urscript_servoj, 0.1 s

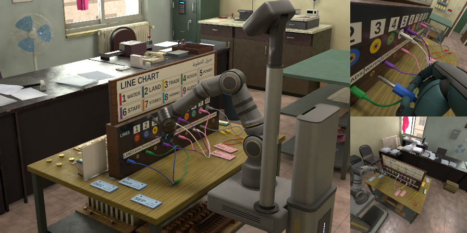R joints 0 21 18 108 118 -57 -29, 528 4 153, 42 2 -91, 5 -100 0, 2, tips 15 29 90, 15 49 91, 5 38 53. Torso joints 553. Base. Camera -730 1518 942, 59 -74 -32, -79 -62 -1
servoj([0.0083, 0.3750, 0.3217, 1.8898, 2.0523, -0.9954, -0.5058])
rq_move(248)
set_thumb([0.015, 0.029, 0.090])
set_index([0.015, 0.049, 0.091])
set_middle([0.005, 0.038, 0.053])
set_torso([0.553])
set_base([0.000, 0.000, 0.0000])

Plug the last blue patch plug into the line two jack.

servoj([0.0058, 0.5058, 0.3147, 1.6751, 2.0794, -1.0683, -0.5883])
rq_move(255)
set_thumb([0.018, 0.053, 0.072])
set_index([0.022, 0.025, 0.071])
